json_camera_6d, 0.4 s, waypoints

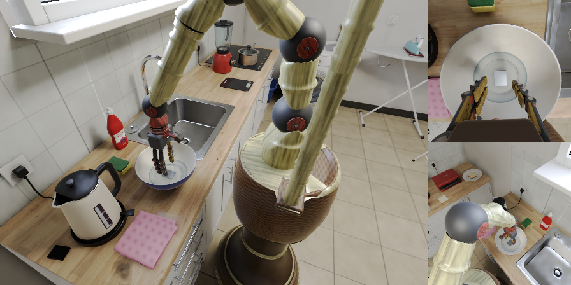R -195 90 898, 0 76 65, 36 -60 71, 62. Camera 1645, 0 -76 -65
{"arm": {"position": [-0.195, 0.090, 0.898], "rotation": [-0.931, -0.238, 0.276, 0.364, -0.604, 0.708], "gripper": 0.062}}

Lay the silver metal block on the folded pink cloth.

{"arm": {"position": [-0.197, 0.113, 0.921], "rotation": [-0.929, -0.241, 0.280, 0.370, -0.602, 0.708], "gripper": 0.062}}
